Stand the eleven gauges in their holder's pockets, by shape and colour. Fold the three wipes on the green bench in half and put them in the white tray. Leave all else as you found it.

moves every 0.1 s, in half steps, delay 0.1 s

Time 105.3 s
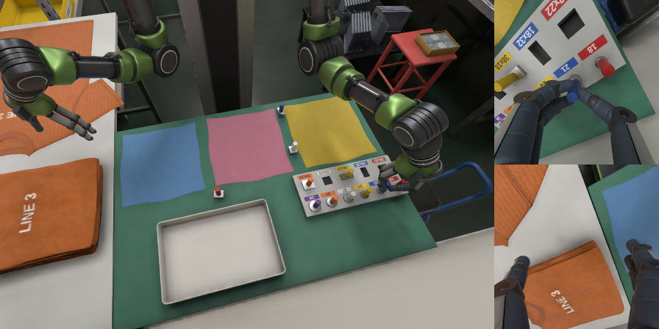C562 R375636353500600500599500487126t500425646i512574647m488574647e433624413 L601657319493600497587505451002t500509645i512488646m488491646e554618406

L500508502
L500506502
L500504502
L500502502
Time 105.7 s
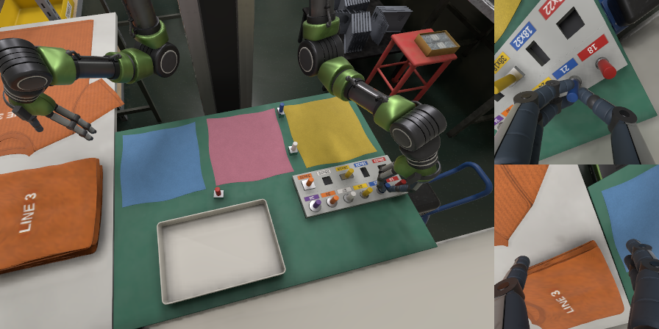C562 R375636353500600500599500487126t500425646i512574647m488574647e433624413 L601659319493600497587505451002t500509645i512488646m488491646e554618407

L500502502
L500502502
hold
L500502502
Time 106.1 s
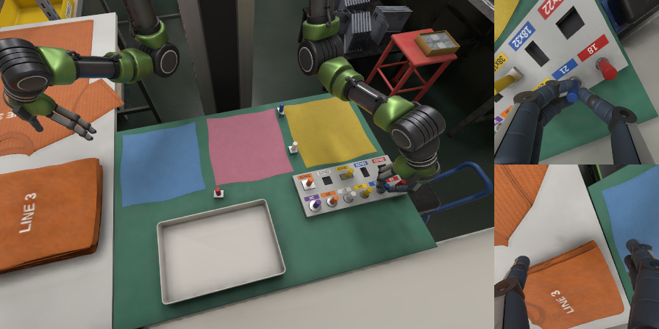C562 R375636353500600500599500487126t500425646i512574647m488574647e433624413 L601659319493600497587505451002t500509645i512488646m488491646e554618407

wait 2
Lt500491496i500509496m500506498
Lt500497499i500503499m500502499
Lt500501500i500499500m500499500
Lt500502500i500498500m500498500
Lt500503500i500497500m500497500
Lt500504500i500496500m500495500
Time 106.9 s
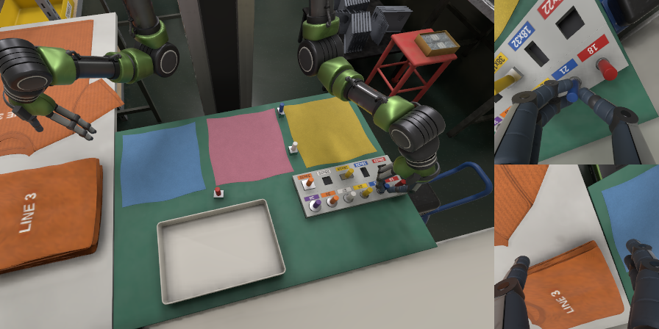C562 R375636353500600500599500487126t500425646i512574647m488574647e433624413 L601660319493600497587505451007t500511645i512485646m488489646e553618407

Lt500515500i500487500m500486500
Lt500513500m500487500
Li500493500m500491500
Li500499500
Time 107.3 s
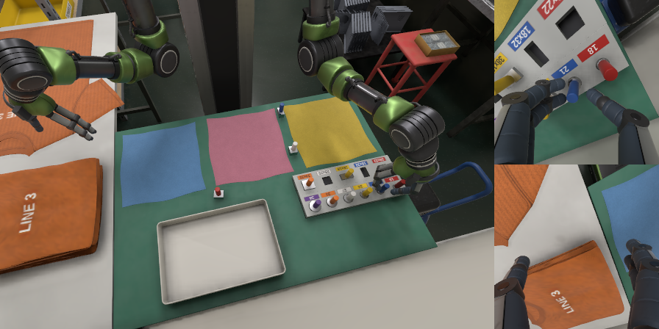C562 R375636353500600500599500487126t500425646i512574647m488574647e433624413 L601660319493600497587505451032t500524645i512474646m488476646e553618407

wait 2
L500494502i500501500
L500490502
L500480502
L500472502
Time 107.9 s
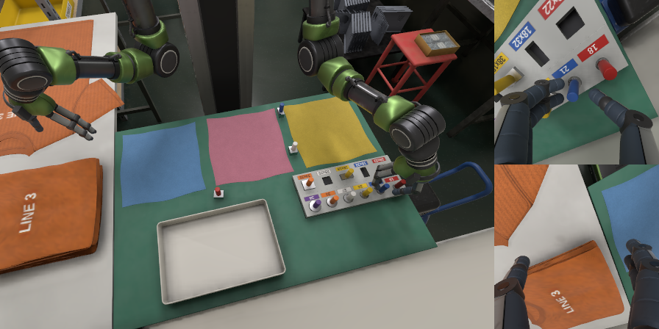C562 R375636353500600500599500487126t500425646i512574647m488574647e433624413 L601658319493600497587505451033t500525645i512476646m488476646e554618407

L500460502
L498450502
L496440506
L491438511
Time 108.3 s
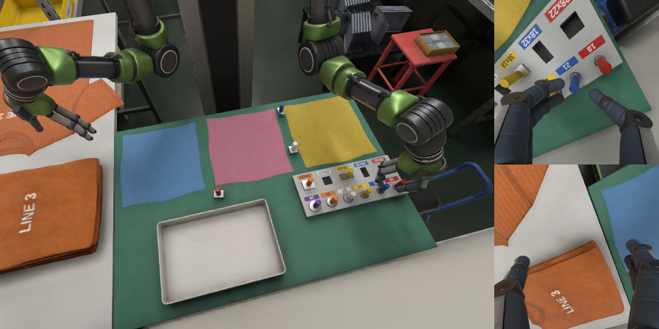C562 R375636353500600500599500487126t500425646i512574647m488574647e433624413 L600653319493600497587504451033t500525645i512476646m488476646e554618406

L476448526
L460466543502502500500
L447484560
L440494568
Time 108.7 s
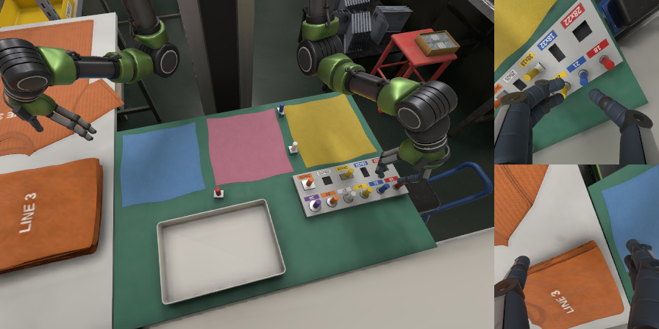C562 R375636353500600500599500487126t500425646i512574647m488574647e433624413 L595645325493600497587504450033t500525645i512476646m488476646e552619409

L438500571502502500500
L436502573502502498500
L436502573502504498500
L436502575502504498500
